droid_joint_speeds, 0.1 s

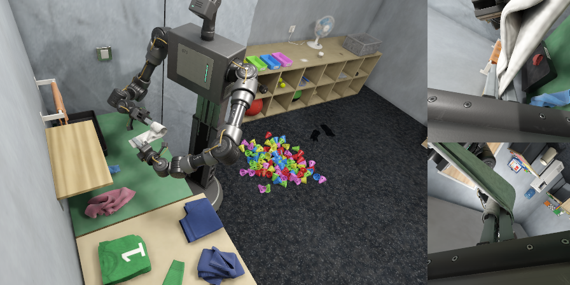R joints 12 18 -15 113 -70 11 165, 391 -11 1150, 0 100 0, -64 0 -77, 4. L joints 64 23 -112 78 24 43 -6, 501 -40 1105, -15 -99 4, -26 0 -97, 4. Torso joints 937. Base. Camera 1132 701 2058, -65 -33 -69, -57 81 15

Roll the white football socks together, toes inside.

[0.00, 0.00, 0.00, 0.00, 0.00, 0.00, -0.01, 1.00, 0.27, 0.01, -0.16, 0.16, 0.04, -0.09, -0.50, 1.00, 0.002, 0.000, 0.000, 0.00]
